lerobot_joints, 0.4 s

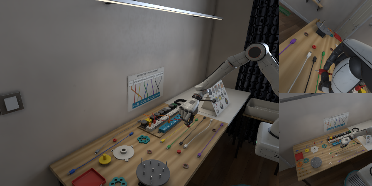R joints 8 35 106 -97 -69 62, 592 115 89, 7 22 -97, 12 97 23, 0, tips 24 50 154, 26 79 157, 9 64 88, -14 60 80, -31 59 72. Torso joints 536. Base. Camera 246 1157 717, 56 -75 -35, -80 -60 1
{"j1.pos": 8.1, "j2.pos": 35.4, "j3.pos": 106.1, "j4.pos": -97.2, "j5.pos": -69.3, "j6.pos": 62.5, "grip.pos": 0, "thumb_x.pos": 24.1, "thumb_y.pos": 50.4, "thumb_z.pos": 154.4, "index_x.pos": 25.9, "index_y.pos": 78.6, "index_z.pos": 157.2, "middle_x.pos": 9.5, "middle_y.pos": 64.3, "middle_z.pos": 88.4, "ring_x.pos": -14.1, "ring_y.pos": 60.4, "ring_z.pos": 80.0, "little_x.pos": -30.8, "little_y.pos": 59.0, "little_z.pos": 72.4, "t1.pos": 535.7, "forward.pos": 0.0, "left.pos": 0.0, "turn_left.pos": 0.0}

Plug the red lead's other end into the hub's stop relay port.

{"j1.pos": 5.8, "j2.pos": 28.5, "j3.pos": 117.4, "j4.pos": -79.3, "j5.pos": -59.0, "j6.pos": 32.9, "grip.pos": 0, "thumb_x.pos": 25.8, "thumb_y.pos": 63.0, "thumb_z.pos": 148.2, "index_x.pos": 29.0, "index_y.pos": 65.4, "index_z.pos": 149.5, "middle_x.pos": 9.5, "middle_y.pos": 64.4, "middle_z.pos": 88.4, "ring_x.pos": -14.6, "ring_y.pos": 60.5, "ring_z.pos": 79.9, "little_x.pos": -30.2, "little_y.pos": 58.8, "little_z.pos": 72.8, "t1.pos": 535.7, "forward.pos": -0.2, "left.pos": 0.0, "turn_left.pos": 0.0}
